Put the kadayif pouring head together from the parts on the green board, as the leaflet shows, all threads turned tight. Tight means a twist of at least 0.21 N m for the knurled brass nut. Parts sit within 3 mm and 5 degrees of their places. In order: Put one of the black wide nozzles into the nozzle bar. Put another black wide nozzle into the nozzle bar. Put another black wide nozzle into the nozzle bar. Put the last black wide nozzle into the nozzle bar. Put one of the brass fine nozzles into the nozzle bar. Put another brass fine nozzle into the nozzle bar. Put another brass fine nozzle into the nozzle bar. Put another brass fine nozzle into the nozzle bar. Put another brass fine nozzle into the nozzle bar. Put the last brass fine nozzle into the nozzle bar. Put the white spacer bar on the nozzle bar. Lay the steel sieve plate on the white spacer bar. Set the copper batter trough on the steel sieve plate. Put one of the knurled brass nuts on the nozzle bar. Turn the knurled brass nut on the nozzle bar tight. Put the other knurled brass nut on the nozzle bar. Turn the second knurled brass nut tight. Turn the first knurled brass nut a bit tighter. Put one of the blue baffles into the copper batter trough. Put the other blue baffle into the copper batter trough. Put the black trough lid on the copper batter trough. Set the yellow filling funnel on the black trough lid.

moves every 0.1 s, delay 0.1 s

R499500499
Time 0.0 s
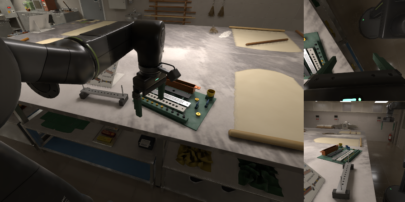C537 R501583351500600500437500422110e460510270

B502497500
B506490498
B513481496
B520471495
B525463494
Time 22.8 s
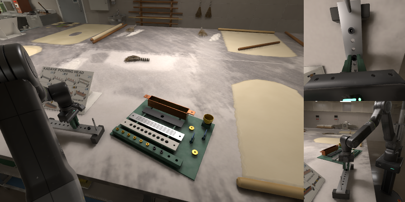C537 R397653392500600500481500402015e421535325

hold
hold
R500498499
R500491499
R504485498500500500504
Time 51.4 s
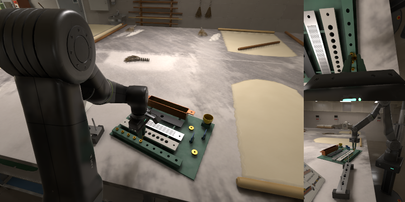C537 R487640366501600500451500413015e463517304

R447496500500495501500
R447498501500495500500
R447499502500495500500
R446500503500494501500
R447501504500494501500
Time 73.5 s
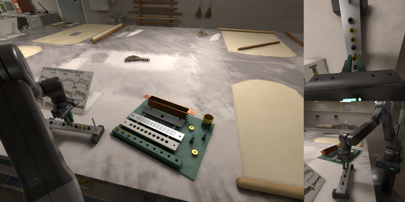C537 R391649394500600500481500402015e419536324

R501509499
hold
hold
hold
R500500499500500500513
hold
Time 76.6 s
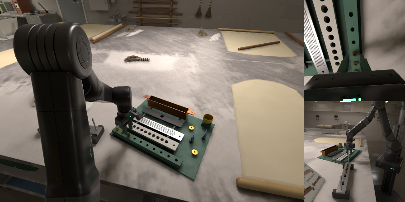C537 R471651381500600500448500415032e457524320

hold
hold
R499508499
R498517499
R498517499
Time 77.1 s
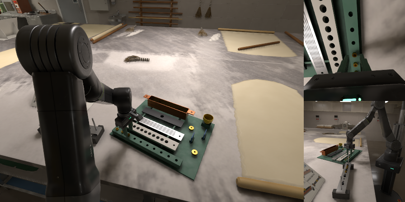C537 R470654381500600500448500415032e456525321

R499512499
hold
R500501499
hold
R500500499500500500468
hold
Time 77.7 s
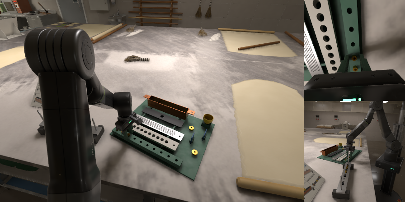C537 R470658381500600500448500415032e456527325

hold
hold
hold
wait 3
R500490499
R500480499
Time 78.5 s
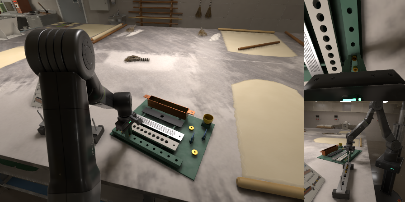C537 R470659381500600500448500415015e456527325

R500468499
R497461498
R485466496500499500500
R471476495500497500500
R457486494500495500500
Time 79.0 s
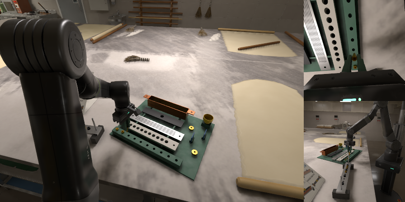C537 R468643381500600500448500414015e455521314

R448491493500495500500
R444495492500494500500
R444497493500494501500
R444498495500494501500
R444500496500494501500
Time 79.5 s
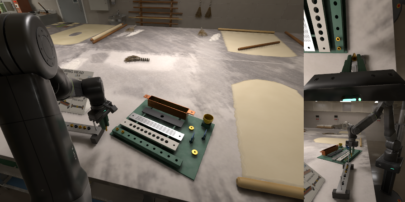C537 R441638378501600500457500410015e445519308

R443501498500494500500
R443502499500494500500
R444503502500494501500
R445504505500494501500
R446505511500494501500
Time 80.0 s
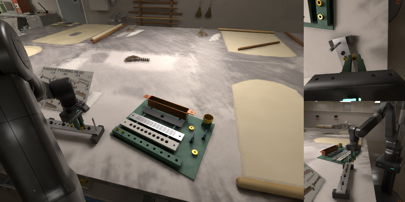C537 R410639378501600500468500405015e432522309

R448506516500494501500
R457507525500494501500
R468507531500495500500
R483506529500496500500
R495504521
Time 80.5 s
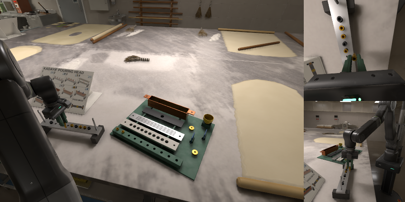C537 R386643389501600499478500402015e418533319

R501501511501499501500
hold
hold
hold
R500506499
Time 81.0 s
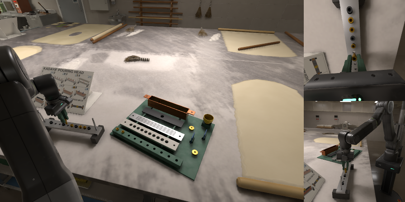C537 R384644395500600500480500402015e417536323

R501512499
R501517499
R501518499
R500514499
R500509499
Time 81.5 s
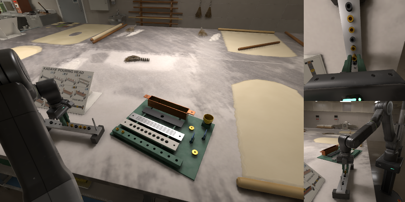C537 R384651395500600500480500402015e415539325

hold
hold
R501500499500500500513
hold
hold
hold
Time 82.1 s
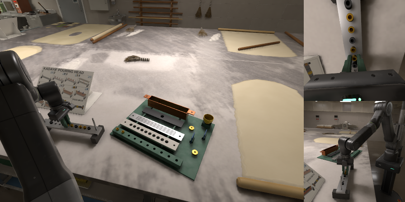C537 R384654395500600500480500402020e414540326

R500498499
R500492499
R503485500500500500504
R515482503500501500500
R529484506500503500500
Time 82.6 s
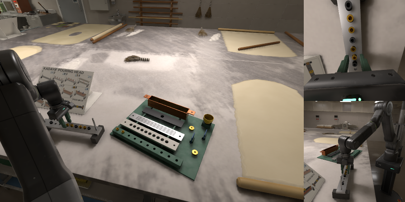C537 R385651395500600500480500402032e415539325

R541489508500505500500
R547492509500506500500
R550496509500506500500
R551498508500506500500
R551499506500506500500
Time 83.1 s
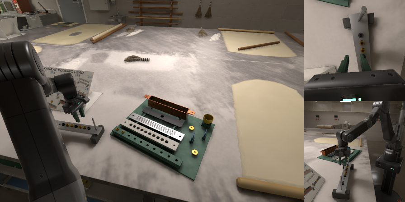C537 R406645399500600500472500404032e427534326

R551500505500506499500
R551501503501506499500
R551502501501506500500
R551503498500506500500
R550504495500505499500
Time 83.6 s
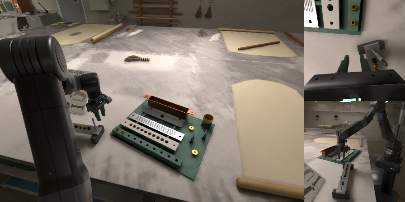C537 R434646402499600500461500408032e440532328

R549505489500506499500
R546506483500506500500
R537507475500506500500
R525507469500505499500
R513505471500503499500
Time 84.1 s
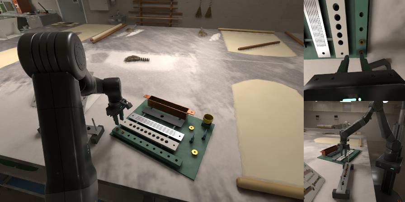C537 R458650395499600500451499413032e451529327

R505503479500502500500
R500501489
hold
hold
hold
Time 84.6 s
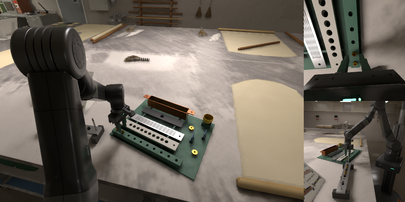C537 R462651386500600500448500414032e452526323

hold
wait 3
R499508499
R499516499
R500517499
R500512499
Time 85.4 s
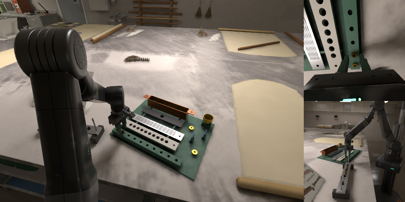C537 R461655387500600500448499414032e452528325

R500506498
hold
hold
R500499499500500500468
hold
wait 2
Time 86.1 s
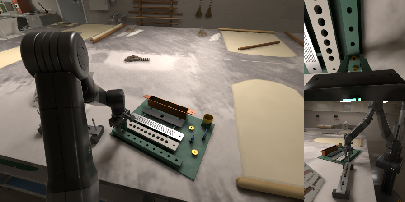C537 R461659386500600500448499414032e452529327

hold
hold
hold
hold
R500490499
R500480499
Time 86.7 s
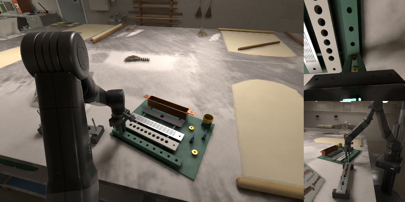C537 R461659386500600500448499414015e452529327

R500468499
R497462499
R486465502500499500500
R472474507500498500500
R459484510500496500500
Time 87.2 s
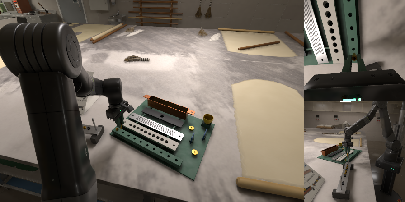C537 R459643387500600500449500414015e452523318

R450489512500494500500
R446493512500494500500
R445494512500494500500
R446496511500494500500
R446497511501494501500
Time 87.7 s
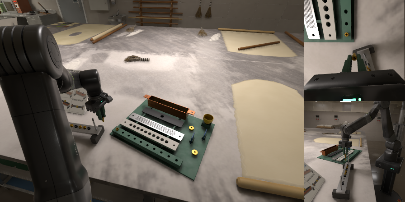C537 R433637394501600499457500410015e441525319

R445499510501494501500
R445500509500494501500
R445501508500494500500
R445502507500494500500
R445503505501494501500
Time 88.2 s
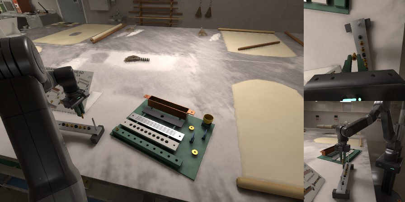C537 R403637400501600500468500405015e427532323

R446505502501494501500
R449508497500494501500
R455512493500495501500
R469512489500497500500
R484509487500498500500
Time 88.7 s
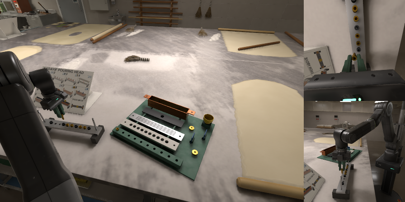C537 R375641400500600500478500402015e412541326

R495504491
R500501496
hold
hold
hold
hold
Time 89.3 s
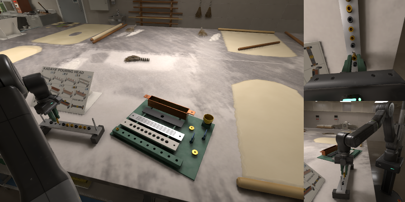C537 R371644397500600500480500402015e410542325

R501499500
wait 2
R501499499
hold
R501500499
R501505499
R501511500
R501516500
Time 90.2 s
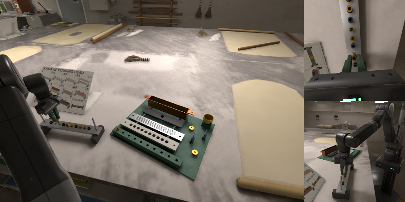C537 R371645397500600500480500402015e410542325

R501518499
R500515499
R500509499
hold
hold
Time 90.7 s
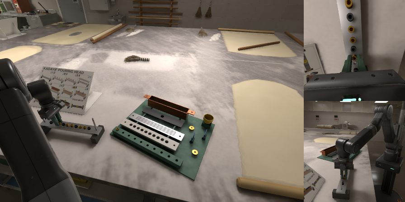C537 R371653397500600500480500402015e408545328

R501500499500499500513
hold
hold
hold
hold
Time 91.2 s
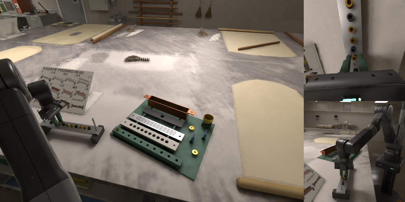C537 R372654397500600500481500402028e408546328

hold
R500498499
R501491499
R505483500501501500504
R520481501501502500500
R536484502500504500500
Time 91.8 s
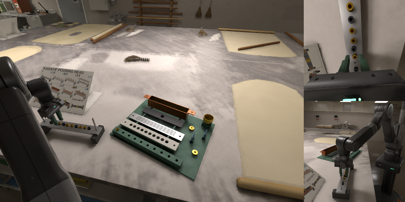C537 R373649398500600500480501402028e409544327

R548489504500506500500
R554493504500506500500
R556496503500506500500
R556498502500507500500
R556500501500507500500
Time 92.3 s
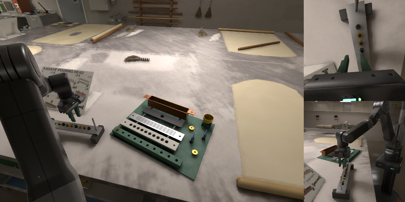C537 R400645400500600500470500405032e423536326

R556501501500507500500
R556502500500507499500
R556503498500506499500
R556504496500506500500
R555506493500507500500
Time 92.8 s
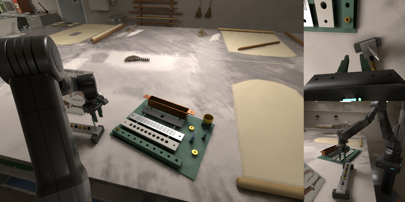C537 R430647400500600500458500409032e437531327

R551507489500507499500
R544508485500506499500
R530507482500504499500
R515506483500503500500
R505503490
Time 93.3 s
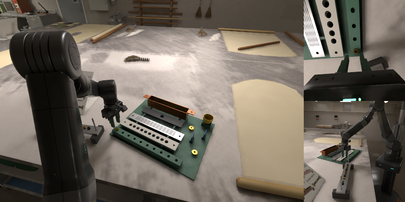C537 R452651393500600500449500414032e447529326

R501500496
hold
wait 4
R499500498
hold
hold
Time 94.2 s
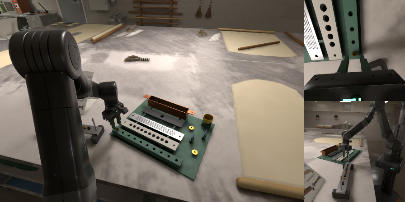C537 R453652392500600500448500415032e448528326

R500499499
hold
R500503499
R500512499
R500516499
R500514499
R500509498
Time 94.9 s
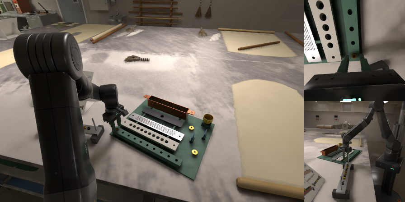C537 R453656392500600500448499415032e448530328

hold
hold
hold
R500499499501500500468
hold
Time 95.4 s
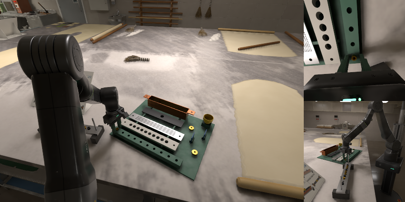C537 R453659392500600500448500415032e447531330

R500499499
hold
hold
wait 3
R500491499
R500481499
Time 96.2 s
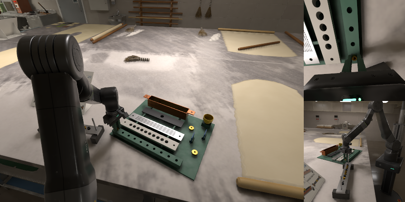C537 R453659392500600500448500415015e447531329

R500469499
R498464499
R488469501499499500500
R475479505499498500500
R461487508500496499500
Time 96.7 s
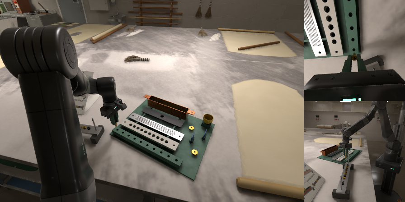C537 R451644392500600500448500414015e448526322

R451491510500494500500
R446493510500494500500
R446495510500494501500
R446495509501494501500
R447496508500494500500
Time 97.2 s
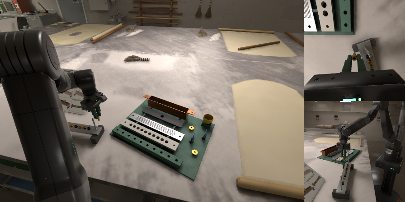C537 R426639398500600500457500410015e437528322

R446497507500494500500
R446499507500494501500
R446499506501494501500
R446499505501494501500
R446501502500494500500
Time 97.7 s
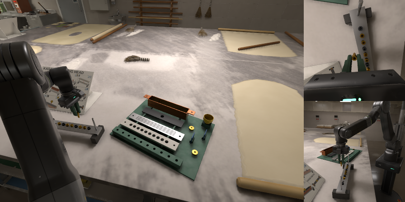C537 R396639403500600500467500405015e423535326

R447504500500494500500
R450507496500494501500
R456509491500494501500
R470509487
R485508486501498500500
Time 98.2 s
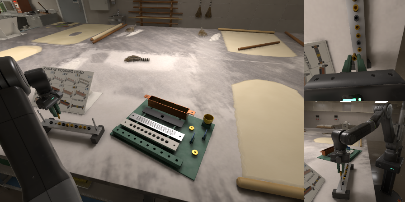C537 R369642402500600500478500402015e409545327

R495505491
R499501497500499501500
hold
hold
hold
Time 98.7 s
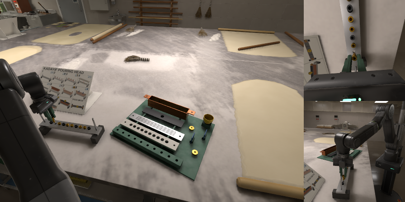C537 R365644399500600500481500402015e406545326

hold
R501499499
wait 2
R502505499
R502512499
R501517499
R500518499
R500514499
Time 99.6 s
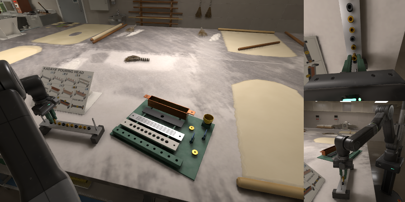C537 R365649399500600500481500402015e406547327

R500508499
R501503499
hold
hold
R500500499500500500513
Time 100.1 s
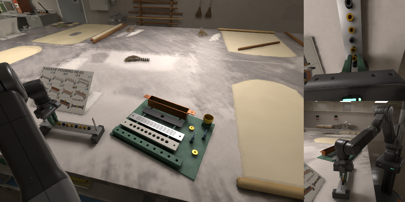C537 R365653399500600500481500402015e405548328

hold
hold
hold
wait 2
R501494499
R501486499
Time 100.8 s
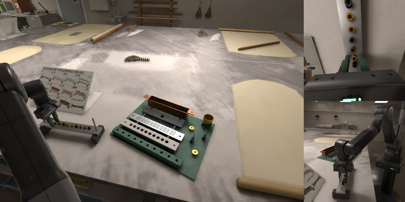C537 R365653398500600500481500402028e405549328

R506475499500501500538
R515465498500502500500
R527461496500503500500
R538466493500503500500
R547474492500503500500
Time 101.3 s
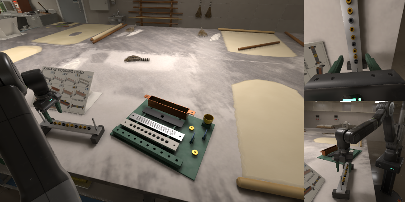C537 R373638398500600500478500403066e411540324

R551481492500504500500
R553487492500504499500
R554491492500503499500
R555493491500503499500
R555495491500504500500
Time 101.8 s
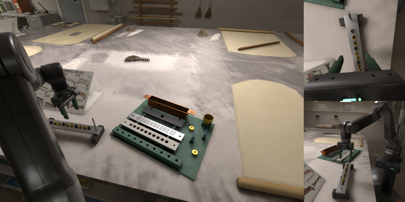C537 R401630394500600500471500404066e427528317

R555497491500504500500
R555499491500504499500
R555500491500503499500
R554501491500503500500
R554502491500504500500
